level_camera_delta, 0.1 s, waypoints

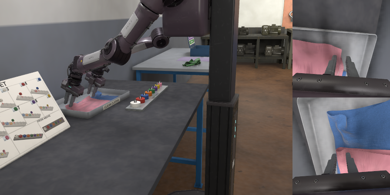R -338 433 1628, -36 92 17, 83 40 -38, 24. L -424 434 1443, -37 92 17, -83 -40 38, 24. Base. Camera 1280, -1 28 96, 100 3 0

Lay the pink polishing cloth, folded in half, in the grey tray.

R494466505499500497500 L493465503498500497500 B500500500
